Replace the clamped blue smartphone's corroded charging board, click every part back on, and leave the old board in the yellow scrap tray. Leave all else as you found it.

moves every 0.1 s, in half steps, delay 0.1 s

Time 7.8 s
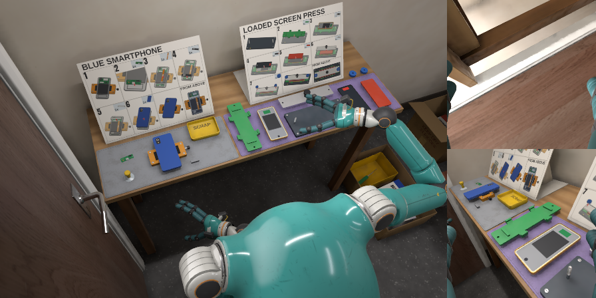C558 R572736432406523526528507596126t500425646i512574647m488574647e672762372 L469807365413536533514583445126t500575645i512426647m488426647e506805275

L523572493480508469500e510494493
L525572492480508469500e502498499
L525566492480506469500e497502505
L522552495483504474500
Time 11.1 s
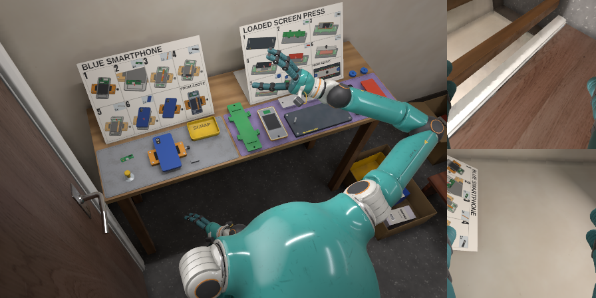C558 R532690435405477519519404480126t500425646i512574647m488574647e657725406 L477830363434570527534559427126t500575645i512426647m488426647e509804274

R492488452570490483500
R500500458569490481500e506446479
R506510465567490479500e510460478
R513520473562492477500
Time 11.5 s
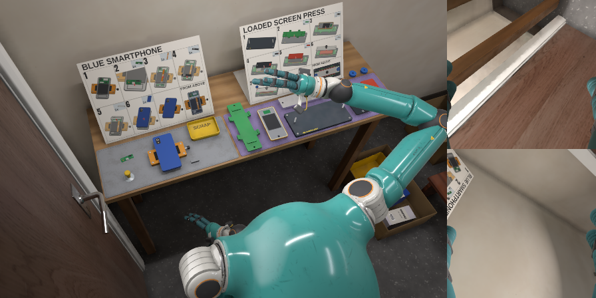C558 R530688425401484502511425434126t500425646i512574647m488574647e658714403 L477831362434571527534559427126t500575645i512426647m488426647e509804274

R519524480556494477500
R523530487551494476500
R525532494547496477500
R530532501543496476500
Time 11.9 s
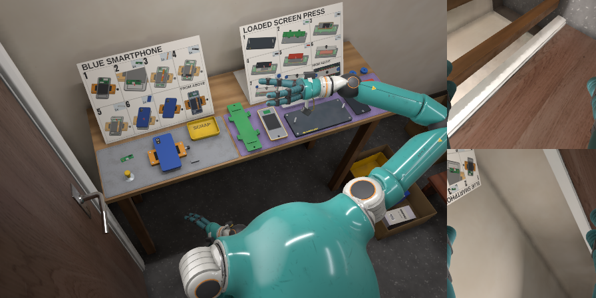C558 R534694420400502495504457410126t500425646i512574647m488574647e661708398 L477830363434571527534559427126t500575645i512426647m488426647e509804274

R531532505539498477500
R532530509533500479500
R533530511528500481500
R531526511524500482500
